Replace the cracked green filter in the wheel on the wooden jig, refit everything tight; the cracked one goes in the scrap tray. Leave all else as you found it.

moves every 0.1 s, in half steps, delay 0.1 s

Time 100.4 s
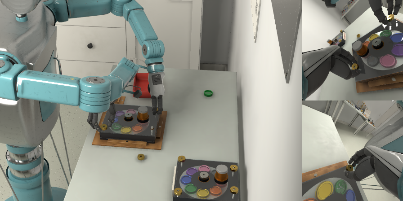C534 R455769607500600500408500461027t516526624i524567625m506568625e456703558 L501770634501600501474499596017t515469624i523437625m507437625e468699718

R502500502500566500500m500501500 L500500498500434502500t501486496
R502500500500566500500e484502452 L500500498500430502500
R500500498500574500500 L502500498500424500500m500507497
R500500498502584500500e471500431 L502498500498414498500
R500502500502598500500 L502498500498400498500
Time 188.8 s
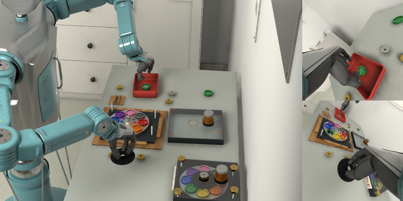C534 R474761561500600500567500574022t515529624i524565625m506566625e401706501 L492770690499600500454499411026t517482607i516425609m506456574e462693731

Lt499524515i505475513m499463546
Lt499525508i507480505m501443536
Lt499517501i506493501m502454516
Lt498507499i504497499m502472502
hold
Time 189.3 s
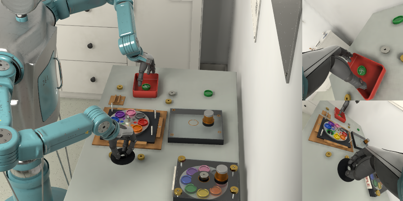C534 R474761561500600500567500574022t515529624i524565625m506566625e401706501 L492770690499600500454499411095t517510624i522396625m506404626e462693730

hold
hold
L516492496500512500500t500495501i500503500m500506500
L533484494500528500500t500490501i500508500m500512500e496480502
L555480489500546500500t500487501i500507499m500512500e493476507
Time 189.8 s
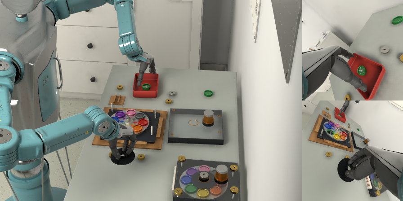C534 R474761561500600500567500574022t515529624i524565625m506566625e401706501 L493769690499600500452499412096t515511624i524400626m507395625e462692731

L573482485500560498500t500487500i500505498m500512500e490480513
L587488483500566498500t500488500i500507499m500512500e491486511
L594492480500568500500t500488500i500511500m500512500
L596496480500568500500t500489500i500512500m500511500
L596500480500568498500t500496500i500505500m500505500
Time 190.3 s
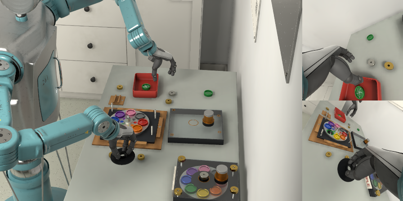C534 R474761561500600500567500574022t515529624i524565625m506566625e401705501 L512766686499600500415499447061t515491624i524414625m507416625e461688732

L594506482500568498500t500497500i500505500m500503500
L594510480498568500500t500501500i500501500e514512480
L590512481498564500500t500496500i500503500m500503500e518514469
R500500500 L586512481498560498500t499500500i500501500m500501500e523524461
L575514485498556498500t500496500i500503500m500502500
